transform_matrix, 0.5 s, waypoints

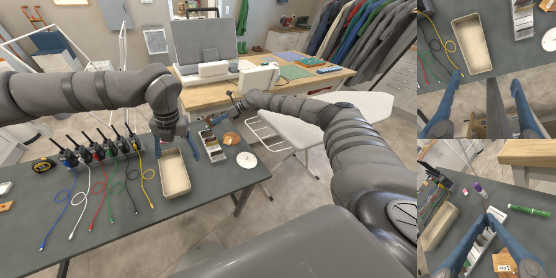R 679 -262 114, 33 69 -64, 69 -64 -33, 0. L 415 -22 232, 0 0 -100, -39 -92 0, 124. Camera 96 -27 628, 65 -23 -72, -33 -94 0
right matrix: 0.640 0.694 0.329 0.679 0.337 -0.639 0.692 -0.262 0.691 -0.332 -0.642 0.114; gripper: 0.000
left matrix: 0.923 -0.386 -0.001 0.415 -0.386 -0.923 -0.002 -0.022 0.000 0.002 -1.000 0.232; gripper: 0.124

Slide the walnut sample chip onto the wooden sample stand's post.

right matrix: 0.717 0.452 0.530 0.663 -0.079 -0.703 0.707 -0.274 0.692 -0.549 -0.468 0.115
left matrix: 0.922 -0.386 -0.001 0.415 -0.386 -0.922 -0.001 -0.022 0.000 0.001 -1.000 0.232
